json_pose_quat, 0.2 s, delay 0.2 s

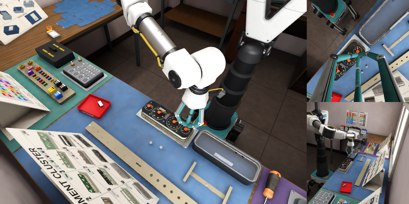R 451 -52 99, 0 0 -100, 97 24 0, 0, tips 0 -5 199, 5 3 200, -4 4 200. Base. Camera 811 62 684, -49 -38 -79, -62 78 0
{"arm": {"position": [0.451, -0.052, 0.099], "rotation": [0.003, 0.617, 0.787, 0.001], "gripper": 0.000, "thumb": [0.000, -0.005, 0.199], "index": [0.005, 0.003, 0.200], "middle": [-0.004, 0.004, 0.200]}, "base": [0.000, 0.000, 0.000]}

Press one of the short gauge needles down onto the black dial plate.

{"arm": {"position": [0.450, -0.052, 0.068], "rotation": [0.001, 0.570, 0.822, 0.000], "thumb": [0.000, 0.001, 0.198], "index": [-0.002, -0.001, 0.197], "middle": [0.003, -0.001, 0.197]}}
